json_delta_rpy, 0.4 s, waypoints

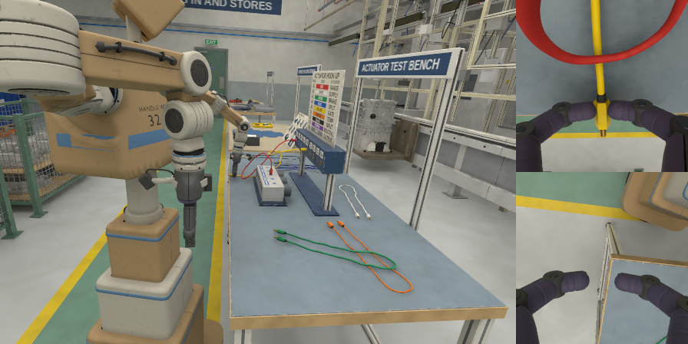R 297 -354 241, 1 0 -100, -29 96 -1, 22, tips 0 -20 130, 0 19 131. L 180 666 9, -13 -3 -99, 25 -97 0, 8, tips 0 13 129, 0 -12 129. Base. Camera 470 -828 550, -10 94 -32, 99 12 5

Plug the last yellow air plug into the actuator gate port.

{"right": {"position": {"x": 0.0, "y": -0.1, "z": 0.0}, "thumb": {"thumb_x": 0.0, "thumb_y": -0.3, "thumb_z": 0.0}, "index": {"index_x": 0.0, "index_y": 0.3, "index_z": -0.1}}, "left": {"position": {"x": 7.3, "y": 0.9, "z": 16.8}, "rotation": {"roll": -0.1, "pitch": 0.0, "yaw": 0.0}, "grip": 0.00, "thumb": {"thumb_x": 0.0, "thumb_y": -12.4, "thumb_z": -6.8}, "index": {"index_x": 0.0, "index_y": 18.5, "index_z": -11.1}}, "base": {"forward": -0.1, "left": -0.2, "turn_left": 0.0}}
